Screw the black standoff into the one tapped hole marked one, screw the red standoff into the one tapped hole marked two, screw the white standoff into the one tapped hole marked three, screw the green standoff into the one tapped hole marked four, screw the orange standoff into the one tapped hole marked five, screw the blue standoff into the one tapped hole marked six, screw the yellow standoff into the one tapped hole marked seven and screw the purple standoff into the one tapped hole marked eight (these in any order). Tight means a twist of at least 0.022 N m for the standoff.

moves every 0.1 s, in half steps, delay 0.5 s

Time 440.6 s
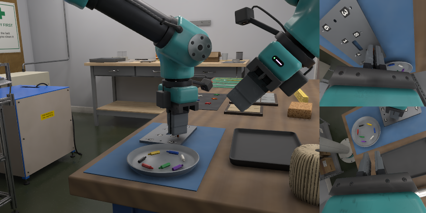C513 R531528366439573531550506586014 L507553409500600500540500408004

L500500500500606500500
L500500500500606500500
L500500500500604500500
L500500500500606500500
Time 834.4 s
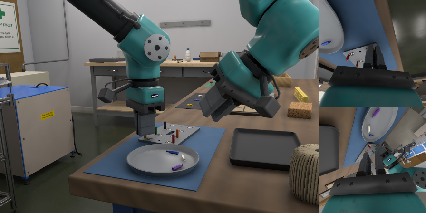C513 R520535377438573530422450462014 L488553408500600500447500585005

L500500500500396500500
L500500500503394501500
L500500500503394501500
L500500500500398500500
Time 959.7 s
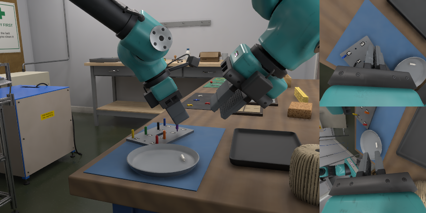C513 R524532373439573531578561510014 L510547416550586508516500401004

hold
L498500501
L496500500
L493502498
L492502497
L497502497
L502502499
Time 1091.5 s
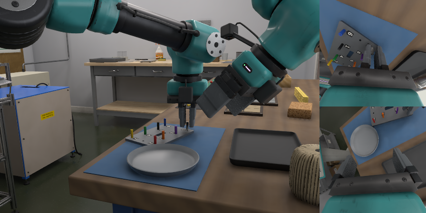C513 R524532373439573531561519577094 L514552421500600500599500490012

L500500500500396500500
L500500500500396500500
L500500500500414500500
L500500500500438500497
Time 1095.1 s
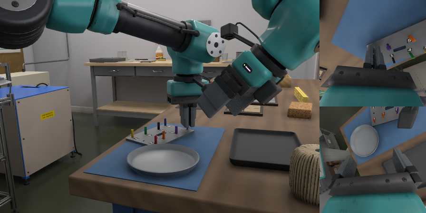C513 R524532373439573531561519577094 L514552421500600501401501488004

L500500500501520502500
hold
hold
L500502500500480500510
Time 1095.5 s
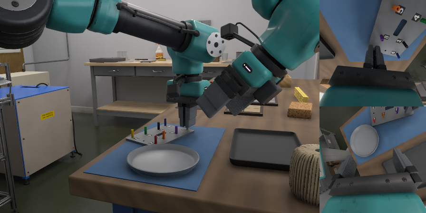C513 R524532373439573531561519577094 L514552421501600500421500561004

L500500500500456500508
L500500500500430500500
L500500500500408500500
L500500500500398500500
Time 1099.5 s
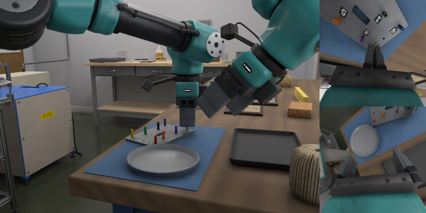C513 R524532373439573531561519577094 L514552421500600500521500598005

L500500500500604500500
L500500500500606500500
L500500500500606500500
L500500500500606500500
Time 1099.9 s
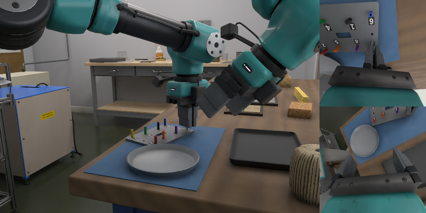C513 R524532373439573531561519577094 L514552421500600500585500553005

L501500502500604500500
L501500502500606500500
L500500500500606500500
L500500500500606500500
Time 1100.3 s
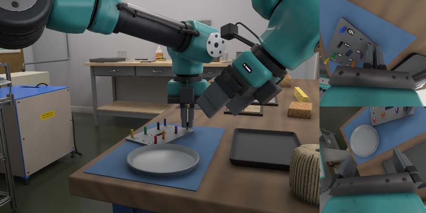C513 R524532373439573531561519577094 L514552421500600500597500477005

L500500500500606500500
L500500500500604500500
L500500500500604500500
L500500500500604500500
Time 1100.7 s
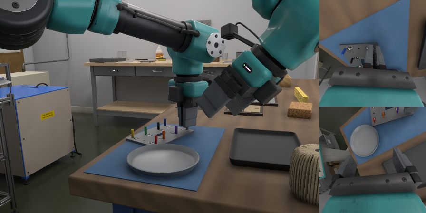C513 R524532373439573531561519577094 L514552421500600500551500414005

L500500500500606500500
L500500500500604500500
L500500500500606500500
L499500498500604500500
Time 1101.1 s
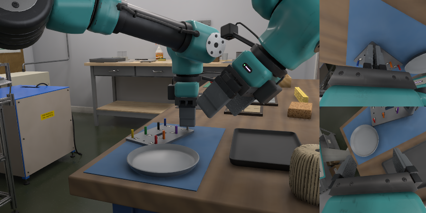C513 R524532373439573531561519577094 L514552421500600500474500403005

L499500498500606500500
L500500500500606500500
L500500500500604500500
L500500500500594500500
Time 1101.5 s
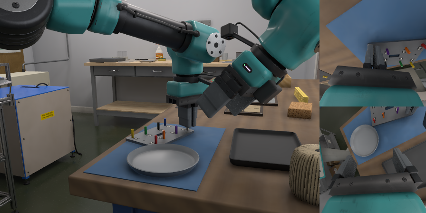C513 R524532373439573531561519577094 L514552421500600500413500451005

L500500500500570500500
L500500500500544500500
L500500500500520500500
hold
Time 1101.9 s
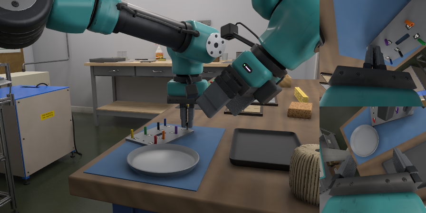C513 R524532373439573531561519577094 L514552421500600500404500528005

hold
L500500500500480500510
L500500500500456500508
L500500500500430500500
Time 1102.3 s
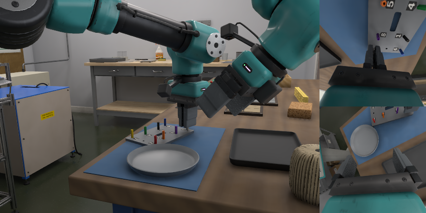C513 R524532373439573531561519577094 L514552421500600500433500574005

L500500500500406500500
L500500500500396500500
L500500500500396500500
L500500500500394500500
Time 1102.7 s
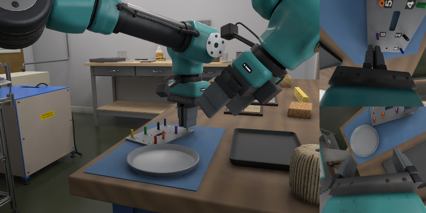C513 R524532373439573531561519577094 L514552421500600500430500572010

L500500500500396500500
L500500500500394500500
L500500500500394500500
L500500500500396500500
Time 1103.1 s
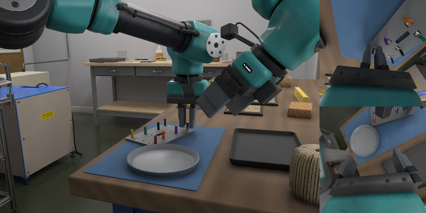C513 R524532373439573531561519577094 L514552421500600500401500515013

L500500500500398500500
L500500500500396500500
L500500500500394500500
L500500500500396500500
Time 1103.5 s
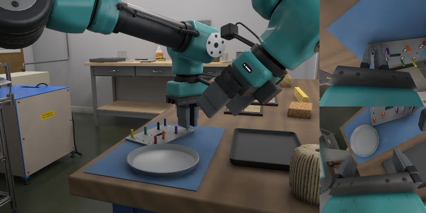C513 R524532373439573531561519577094 L514552421501600500415501448013

L500500500500396500500
L500500500500394500500
L500500500500396500500
L500500500500396500500
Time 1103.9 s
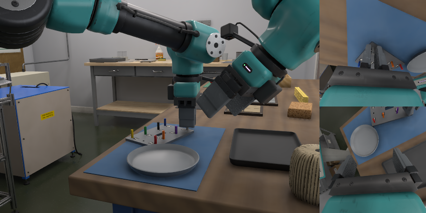C513 R524532373439573531561519577094 L514552421500600500487501401013

L500500500500396500500
L500500500500394500500
L500500500500394500500
L500500500500396500500
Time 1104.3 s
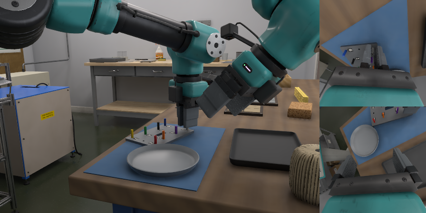C513 R524532373439573531561519577094 L514552421500600501563500422013

L500502500500396500500
L500502500500396500500
L500500500500394500500
L500498500502396499500
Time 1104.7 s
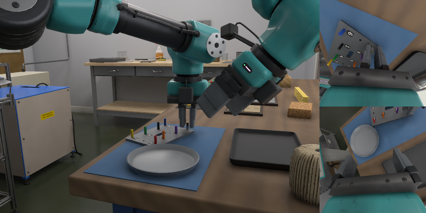C513 R524532373439573531561519577094 L514552421500600500600500490013

L500500500502396499500
L500500500500396500500
L500500500500412500500
L500500500500440500496
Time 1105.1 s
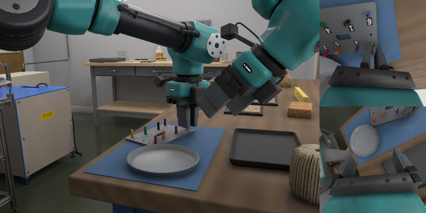C513 R524532373439573531561519577094 L514552421500600500583500556013

L500500500500478500500
L500500500500520500497
L500500500500558500500
L500500500500588500500
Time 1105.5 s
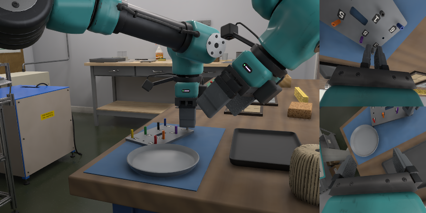C513 R524532373439573531561519577094 L514552421500600500507500600013

L500500500500600500500
L500500500500604500500
L500500500500604500500
L500500500500606500500
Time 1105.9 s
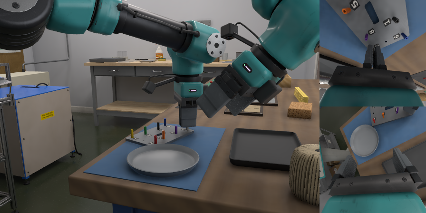C513 R524532373439573531561519577094 L514552421500600500489500599005

L500500500500606500500
L500500500500604500500
L501500502498606501500
L501500502498604501500
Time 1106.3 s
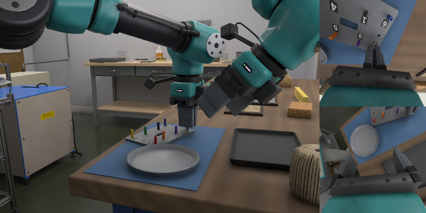C513 R524532373439573531561519577094 L514552421500600500548500588005

L500500500500604500500
L500500500500606500500
L500500500500604500500
L500500500500606500500
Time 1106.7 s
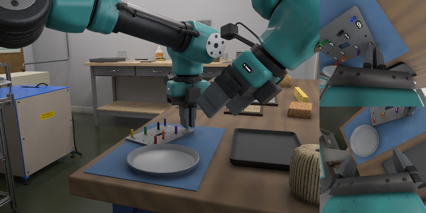C513 R524532373439573531561519577094 L514552421500600501597499526005

L500500500500606500500
L500500500500604500500
L500500500500604500500
L500500500500604500500
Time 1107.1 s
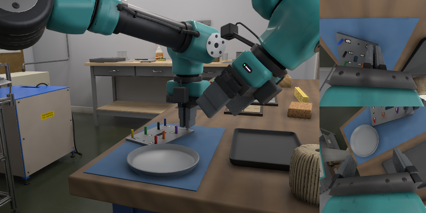C513 R524532373439573531561519577094 L514552421500600500581500441005

L500500500500604500500
L500500500500606500500
L500500500500606500500
L500500500500602500500
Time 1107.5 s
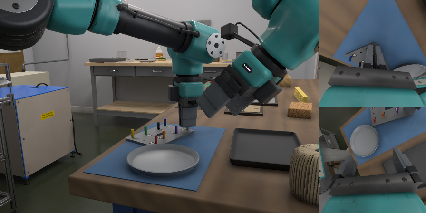C513 R524532373439573531561519577094 L514552421500600500523500403005

L500500500500604500500
L500500500500606500500
L500500500500606500500
L500500500500604500500
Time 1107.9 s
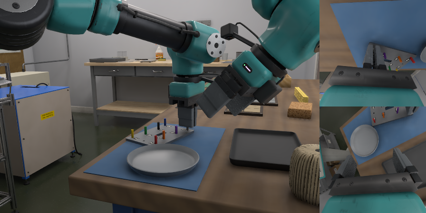C513 R524532373439573531561519577094 L514552421500600500438500422005

L500500500500604500500
L500500500500592500500
L500500500500570500500
L500500500500546500500
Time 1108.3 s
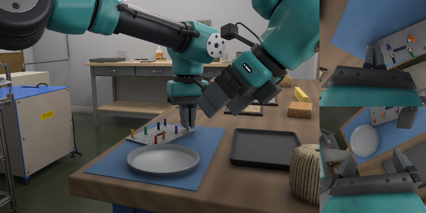C513 R524532373439573531561519577094 L514552421500600500401500489005

L500500500500520500500
hold
hold
L500500500500480500510
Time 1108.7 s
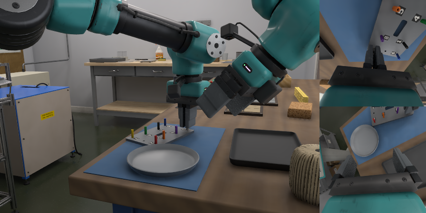C513 R524532373439573531561519577094 L514552421500600500416500554005

L500500500500456500508
L500500500500430500500
L500500500500406500500
L499500498500396500500
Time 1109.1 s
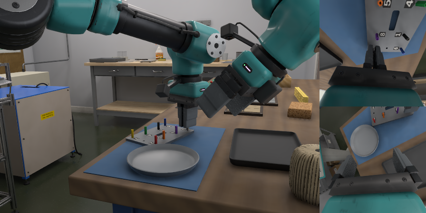C513 R524532373439573531561519577094 L514552421500600501435500576005

L499500498500396500500
L500500500500394500500
L501500502500396500500
L500500500500394500500
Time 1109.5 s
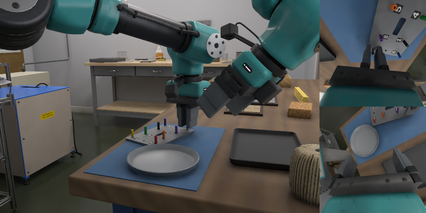C513 R524532373439573531561519577094 L514552421500600501419500559013

L500500500500396500500
L500500500500394500500
L500500500500396500500
L500500500500394500500
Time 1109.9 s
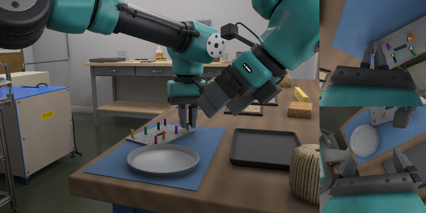C513 R524532373439573531561519577094 L514552421500600500403500476013

L500500500500394500500
L500500500500394500500
L500500500500396500500
L500500500500396500500
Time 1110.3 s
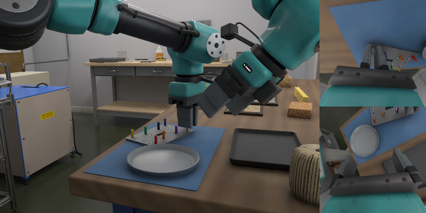C513 R524532373439573531561519577094 L514552421500600500450500414013

L500500500500396500500
L500500500500396500500
L500500500500396500500
L500500500500394500500
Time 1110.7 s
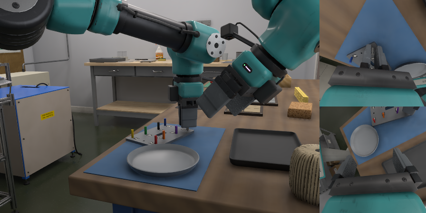C513 R524532373439573531561519577094 L514552421500600500527500404013

L500500500500394500500
L500500500500396500500
L500500500500396500500
L500500500500396500500
